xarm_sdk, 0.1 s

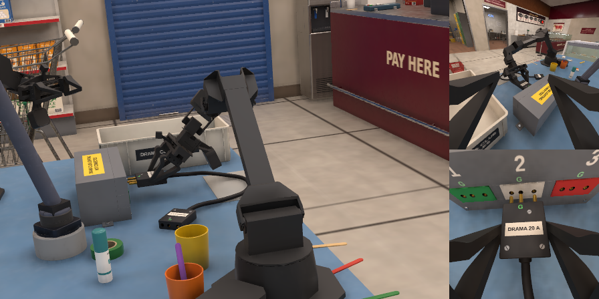R 317 41 49, -55 44 -71, 63 78 -1, 54. L 308 295 241, 8 -99 -9, -100 -8 1, 66. Camera -711 -997 522, 75 60 -28, 60 -80 -8
right.set_servo_cartesian([317.1, 40.5, 49.1, -178.8, -44.9, 140.2])
right.set_gripper_position(699)
left.set_servo_cartesian([307.9, 294.8, 241.4, 174.0, -84.5, -79.6])
left.set_gripper_position(850)

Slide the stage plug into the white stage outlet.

right.set_servo_cartesian([314.0, 43.3, 49.0, -179.2, -44.8, 140.7])
right.set_gripper_position(640)
left.set_servo_cartesian([308.0, 294.7, 241.2, 174.0, -84.5, -79.6])
